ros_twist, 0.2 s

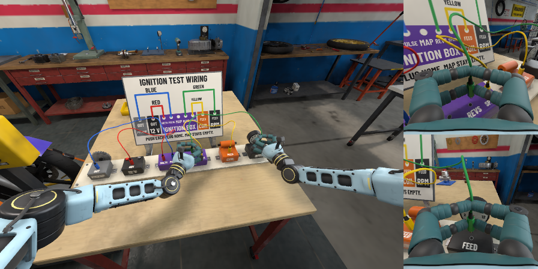R 631 -355 114, 98 18 -3, 18 -98 0, 0, tips 19 -5 108, 19 6 107, -19 11 108, -19 -11 108. L 625 -52 115, 87 -50 -1, -50 -87 -4, 0, tips 19 5 108, 19 -6 108, -19 -11 107, -19 11 107. Base. Camera 138 -14 593, 75 -11 -65, -15 -99 0

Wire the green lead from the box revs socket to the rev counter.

right_twist: {linear: {x: 0.004, y: -0.001, z: -0.026}, angular: {x: 0.00, y: 0.00, z: 0.00}}
right_gripper: {position: 0.000}
right_thumb: {thumb_x: 0.000, thumb_y: 0.000, thumb_z: 0.000}
right_index: {index_x: 0.000, index_y: 0.000, index_z: 0.000}
right_middle: {middle_x: 0.000, middle_y: 0.000, middle_z: 0.000}
right_ring: {ring_x: 0.000, ring_y: 0.000, ring_z: 0.000}
left_twist: {linear: {x: -0.004, y: 0.006, z: -0.031}, angular: {x: 0.00, y: 0.00, z: 0.00}}
left_gripper: {position: 0.000}
left_thumb: {thumb_x: 0.000, thumb_y: 0.000, thumb_z: 0.000}
left_index: {index_x: 0.000, index_y: 0.000, index_z: 0.000}
left_middle: {middle_x: 0.000, middle_y: 0.000, middle_z: 0.000}
left_ring: {ring_x: 0.000, ring_y: 0.000, ring_z: 0.000}
cmd_vel: {linear: {x: 0.000, y: 0.000}, angular: {z: 0.00}}
